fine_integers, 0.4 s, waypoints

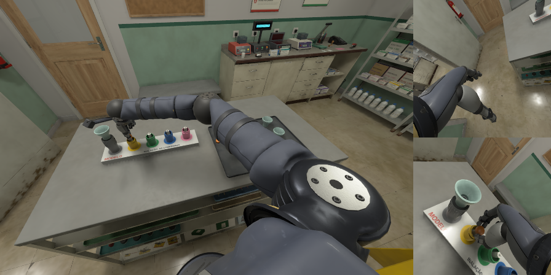R 731 -93 108, 0 0 -100, 100 -9 0, 20, tips 15 28 124, 24 61 126, 6 64 125, -10 41 61, -21 40 55. L 349 506 295, 0 0 -100, -100 0 0, 96, tips 15 12 123, 21 -106 124, 4 -106 125, -13 -107 122, -28 -104 102. Base. Head -41 45. Camera 112 -53 585, 54 -46 -70, -65 -76 0
73053,-9260,10774,-23241,-21130,-71,1982,1454,2774,12448,2396,6111,12551,618,6401,12540,-1018,4072,6070,-2115,4030,5509,34923,50555,29501,22206,-22215,-3,9600,1500,1200,12308,2111,-10567,12423,396,-10621,12530,-1256,-10690,12154,-2816,-10437,10222,0,0,0,-7082,7806

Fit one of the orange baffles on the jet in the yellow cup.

72597,-9915,12479,-23511,-20829,-70,3896,1446,1547,12443,2388,7728,12537,620,7720,12527,-1018,4072,6270,-2115,4030,5709,34922,50558,29502,22207,-22216,-2,9600,1501,1200,12308,2111,-10567,12423,396,-10621,12530,-1256,-10690,12154,-2816,-10437,10222,5,0,4,-7080,7807
